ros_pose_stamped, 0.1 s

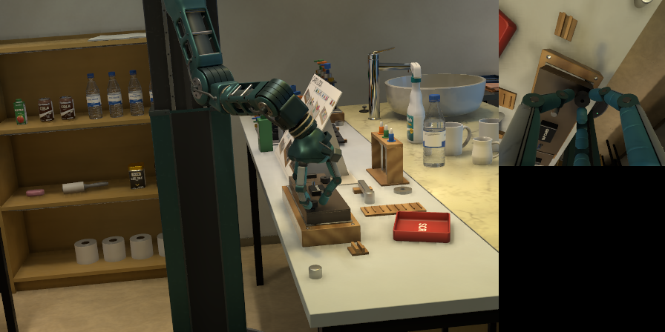R 440 265 915, -1 -1 -100, -8 -100 1, 28, tips 0 -22 151, 19 11 151, -19 11 151. Base. Camera 1803 53 1373, -96 5 -26, 7 99 -7
pose: {position: {x: 0.4395, y: 0.2647, z: 0.9148}, orientation: {x: 0.999, y: -0.040, z: -0.005, w: 0.004}}
gripper: {position: 0.0275}
thumb: {thumb_x: 0.0000, thumb_y: -0.0219, thumb_z: 0.1511}
index: {index_x: 0.0190, index_y: 0.0110, index_z: 0.1513}
middle: {middle_x: -0.0193, middle_y: 0.0112, middle_z: 0.1515}
base: {forward: 0.0000, left: 0.0000, turn_left: 0.000}

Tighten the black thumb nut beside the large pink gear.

pose: {position: {x: 0.4408, y: 0.2647, z: 0.9149}, orientation: {x: 0.976, y: 0.216, z: -0.005, w: 0.001}}
gripper: {position: 0.0287}
thumb: {thumb_x: 0.0000, thumb_y: -0.0225, thumb_z: 0.1518}
index: {index_x: 0.0194, index_y: 0.0110, index_z: 0.1513}
middle: {middle_x: -0.0202, middle_y: 0.0115, middle_z: 0.1516}
base: {forward: -0.0001, left: 0.0000, turn_left: 0.000}
